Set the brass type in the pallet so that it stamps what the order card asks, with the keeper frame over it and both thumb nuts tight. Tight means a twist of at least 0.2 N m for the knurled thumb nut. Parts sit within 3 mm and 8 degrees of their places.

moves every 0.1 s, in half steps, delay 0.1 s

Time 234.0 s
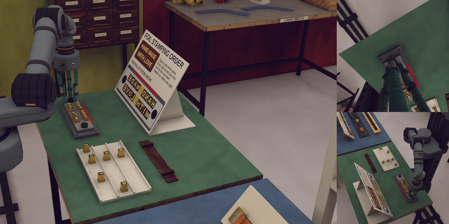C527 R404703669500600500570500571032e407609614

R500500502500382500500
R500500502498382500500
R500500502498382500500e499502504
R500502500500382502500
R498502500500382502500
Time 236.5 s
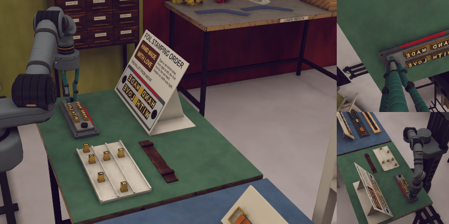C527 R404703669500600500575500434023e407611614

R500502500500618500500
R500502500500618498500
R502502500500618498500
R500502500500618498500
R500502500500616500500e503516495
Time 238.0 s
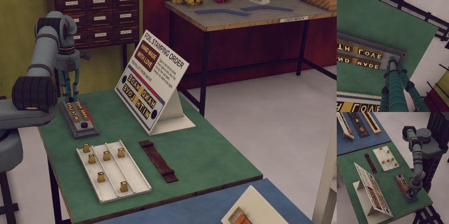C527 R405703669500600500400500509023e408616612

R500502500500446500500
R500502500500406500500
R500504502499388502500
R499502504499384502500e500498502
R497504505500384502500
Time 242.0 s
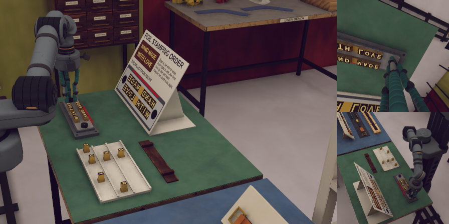C527 R404703669500600500400500508023e408616612

hold
R502502500500498500514
R502502500500496500509
R500500500500486500500e500506500
R500500500498456500500
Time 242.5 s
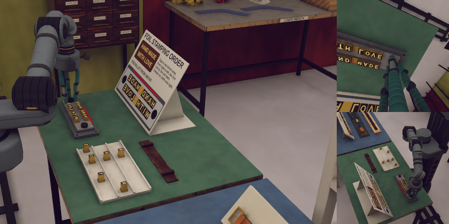C527 R405703669500600500400500507032e408616612

R500500502500426500500
R500500502500412500500
R499500502500408502500
R499500502500410502500
R500502500500416502491
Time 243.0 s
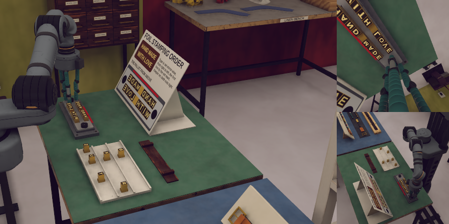C527 R405703669500600500415500447032e408614613

R498500500500446500500
R498500500
hold
R500500500500508502490
R500500500500538500490
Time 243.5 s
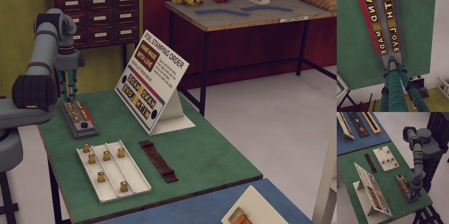C527 R405703669500600500443500418024e408613613

R500500500500574500490
R500500500500590500500e503514495
R500500500500592500500
R500502500500592498500
R500502500500588498500
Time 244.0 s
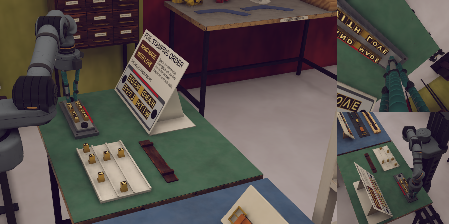C527 R405703669499600500406499467023e408615612

R500500500500554500500
R500500500500520500500
hold
hold
R500500500500494500515
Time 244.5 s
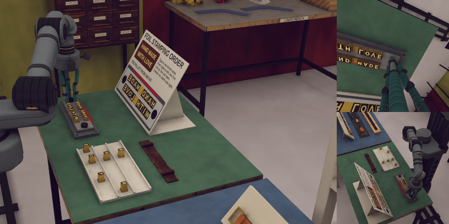C527 R405703669500600500400500509023e408616612

R500502500500486500509
R500500500500458500500
R500500500500426500500
R500500502500412502500
R500500502500410502500
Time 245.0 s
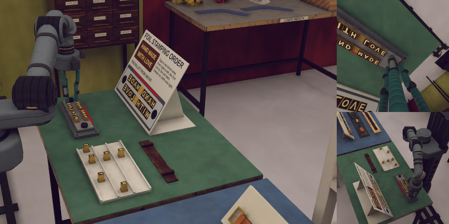C527 R404703669500600500405500470032e408615613

R502500500500410500500
R500500500500416500491
R498500500500448500500e500506498
R500500500500482500500
hold
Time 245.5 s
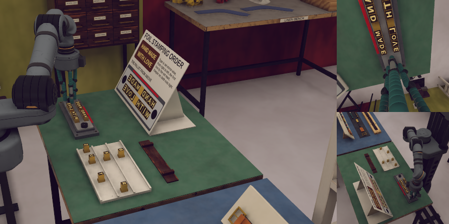C527 R404703669500600500442500419028e408614613

R500500500500508500490
R500502500500540500490
R500500500500574500490
R500500500500590500500
R500500500500592500500
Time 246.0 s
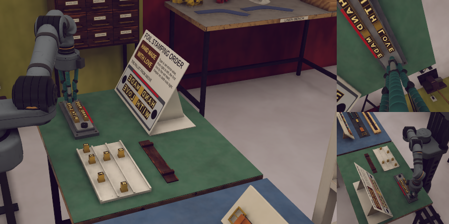C527 R405703669500600500417500444023e408615613

R500500500500592500500
R500500500500586500500
R500500500500554500500
R500500500500520500500
hold
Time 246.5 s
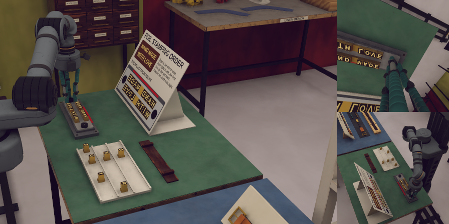C527 R405703669499600500400499507023e408616612

hold
R500500500500496500515
R500500500500486500510
R500500500500458500500
R500500500500428500500
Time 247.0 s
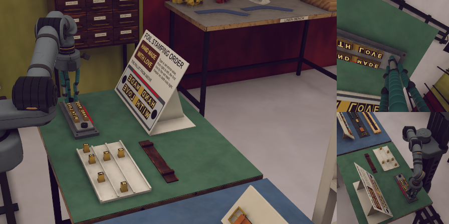C527 R405703669499600500400499500031e408616612

R500500500500412500500
R500502500500410500500
R500500500500410500500
R498500500500416502485
R499500502500448500500
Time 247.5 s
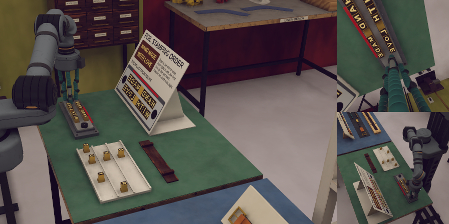C527 R405703669500600500431500428031e408614613

R502500500500482500500
R500500500
R500500500500508500490
R500500500500540500490e501510498
R500500500500574500490
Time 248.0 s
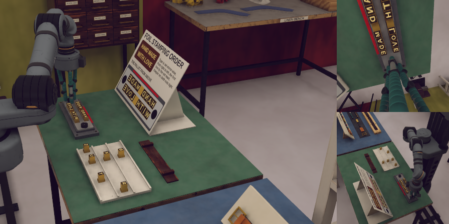C527 R405703669500600500438500421024e408613613

R502500500500590500500
R500500500500592498500
R500500500500592498500
R500500500500586500500
R500500500500556500500
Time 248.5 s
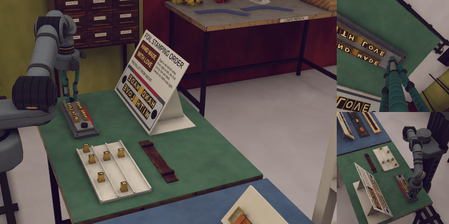C527 R404703669500600500401500485023e408615612

R500500500
hold
hold
R500500500500496500514
R500500500500486500509
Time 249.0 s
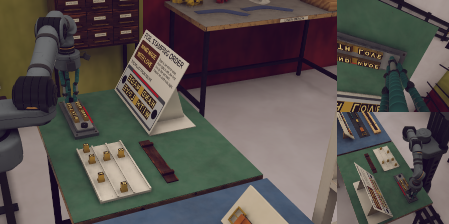C527 R405703669500600500400500509023e408616612

R500500500500456500500
R500500500500426500500
R500500500500412502500
R500500500500410502500e502496500
R500502500500410500500
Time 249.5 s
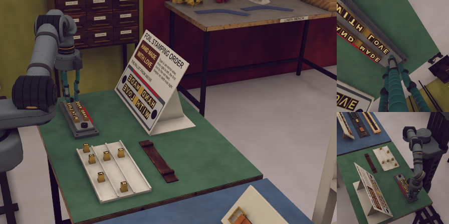C527 R405703669499600500411500454032e408614613

R498500500500416500491
R498500500498448500500
R500500500498482500500
R502500500500498500500
R500500500500506500490
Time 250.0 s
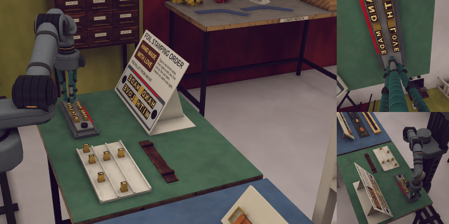C527 R405703669500600500443499418024e408613613

R500500500500540500490
R500500500500574500490
R500500500500590500500
R500500500500592498500e500516494
R500500500500594498500
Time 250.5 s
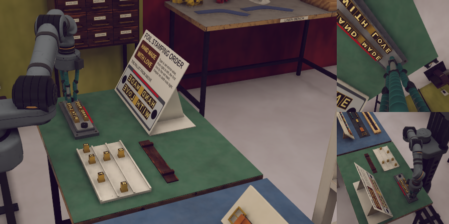C527 R405703669499600500413499451023e408614613

R500502500500586498500
R500502500500554500500
hold
R500500500
hold
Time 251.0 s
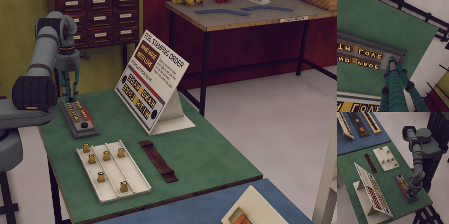C527 R405703669499600500400500508023e408617612

R500500500500500500515
R500500500500496500509
R500500500500486500500
R500500500500458500500
R500500500500428500500
R500502500500414500500
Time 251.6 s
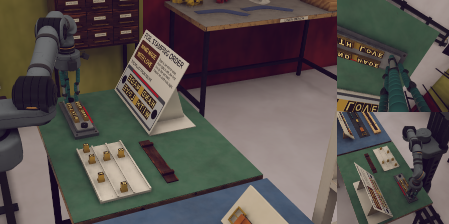C527 R405703669500600500400500494032e408616612

R500500502500410502500
R500500502500410502500
R500502500500416500491
R498500500500448500500
R498500500
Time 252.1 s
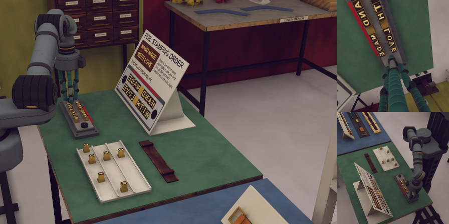C527 R405703669500600500431500428032e408613613

hold
R500500500500508500490
R500500500500540500490
R500500500500574500490
R500500500500590500500e502514493
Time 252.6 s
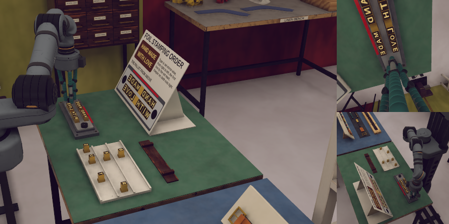C527 R405703669500600500433500426024e408613613

R500500500500592500500
R500500500500592498500
R500500500500586498500
R500502500500554500500
R500500500500520500500
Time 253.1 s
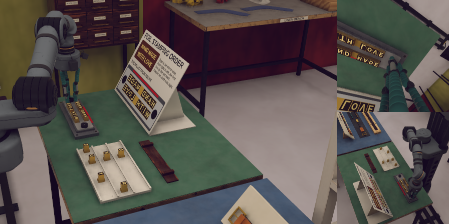C527 R405703669500600500400500501023e408616612

hold
hold
hold
R500498500
R500496500
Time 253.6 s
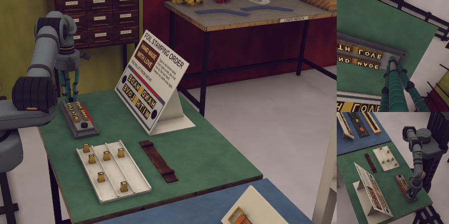C527 R405703669500600500400500509023e408616612

R500496500
hold
hold
R500494500
R500490500
R500486500
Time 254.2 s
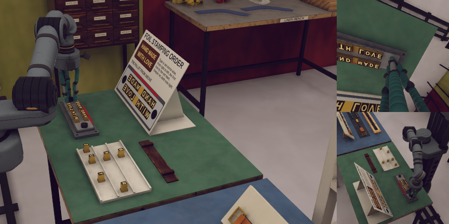C527 R405702669500600500400500509023e408616612

R500486500500492500500
R500490500500456500500
R500494500500416500500
R500496500500394502500
R500496500500392502500
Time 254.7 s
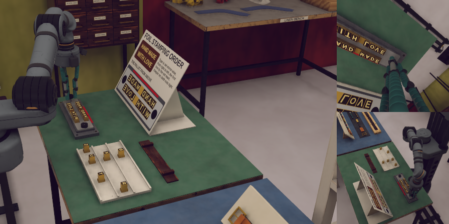C527 R405699669500600500403500477023e408613612

R500496500500392500500
R500494500500392500500
R500496500500392500500e499496504
R502498500500392500500
R502498500500392502500
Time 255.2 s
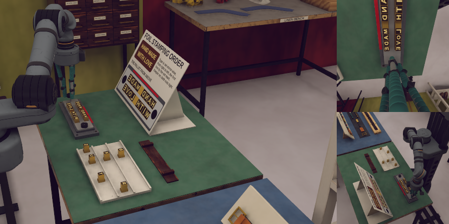C527 R404698669500600500459500409023e408610612

R500498500499392502500
R498498500500390500500
R498498500500390500500
R500498500500392500500
R500500500498392500500e499502502
